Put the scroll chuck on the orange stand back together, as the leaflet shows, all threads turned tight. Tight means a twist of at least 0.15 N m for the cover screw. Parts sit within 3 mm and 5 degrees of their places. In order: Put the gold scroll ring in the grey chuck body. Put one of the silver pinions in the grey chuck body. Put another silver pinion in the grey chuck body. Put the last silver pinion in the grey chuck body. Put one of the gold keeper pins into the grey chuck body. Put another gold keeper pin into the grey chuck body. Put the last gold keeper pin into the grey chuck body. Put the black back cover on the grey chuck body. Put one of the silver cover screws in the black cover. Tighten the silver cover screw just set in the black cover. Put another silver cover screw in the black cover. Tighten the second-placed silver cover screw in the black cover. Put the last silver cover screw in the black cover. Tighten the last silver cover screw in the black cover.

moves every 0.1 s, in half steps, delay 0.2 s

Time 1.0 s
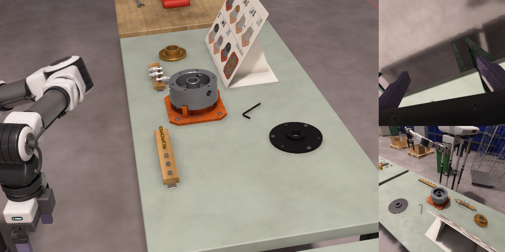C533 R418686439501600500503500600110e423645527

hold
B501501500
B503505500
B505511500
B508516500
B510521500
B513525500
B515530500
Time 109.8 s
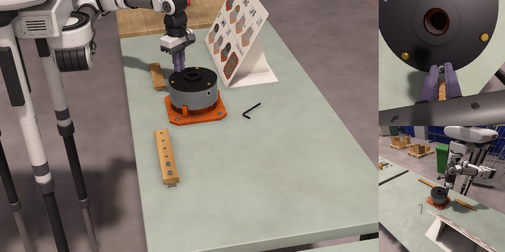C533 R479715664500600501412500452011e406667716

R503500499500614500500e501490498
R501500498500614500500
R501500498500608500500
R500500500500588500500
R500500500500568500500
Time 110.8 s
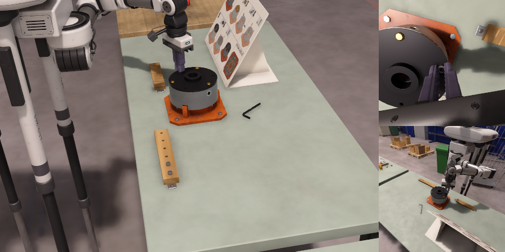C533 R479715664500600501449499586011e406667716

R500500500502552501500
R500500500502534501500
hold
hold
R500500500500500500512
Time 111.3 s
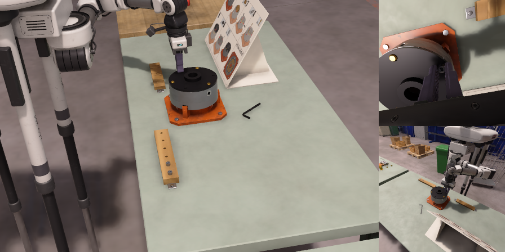C533 R479715664500600501487499599012e406669716

hold
hold
hold
hold
hold
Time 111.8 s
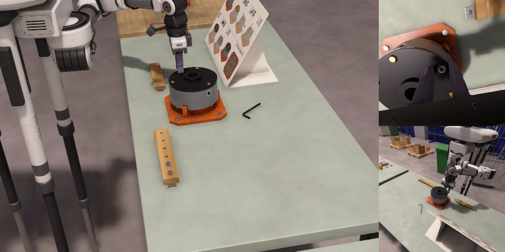C533 R479715664500600501487499599024e406669716

R499472494500498500500
R496448483500490500500e504442493
R495456452500470500503e521430489
R492482419500450500500e545442485
R490508402500440500500
R490522399498436499500
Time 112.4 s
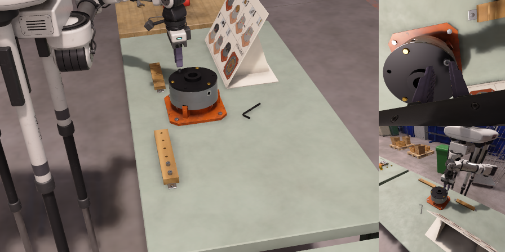C533 R478707657500600501472499596024e411657714

R489528397498436499500
R488530395497436501500
R489530397497436501500
R489528397498436499500e602482450
R489528397498436499500e609500443
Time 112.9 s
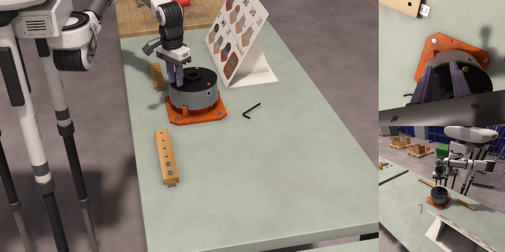C533 R476714627500600501419499559027e433646706

R489530397498436499500e608502433
R488530398498436499500e608516426
R488528398498436499500e603518418
R489528397497436501500e592502406
R489528397497436501500e579490396
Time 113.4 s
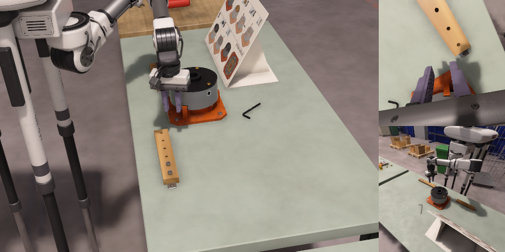C533 R473721602500600501401500510027e463647687

R488528398500436500500e572490389
R487528400500436500500
R490526407498440499500
R492522419498448499500
R495512452498470499500
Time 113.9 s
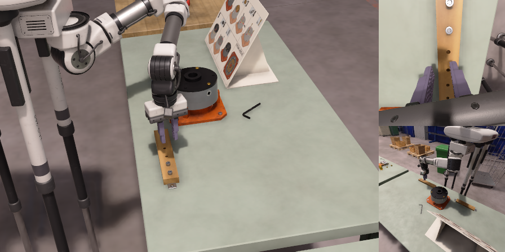C533 R471728575499600501412500453027e482646658

R498504485500490500500
R500500500
hold
R500502500498500499500
R500514500498498499500
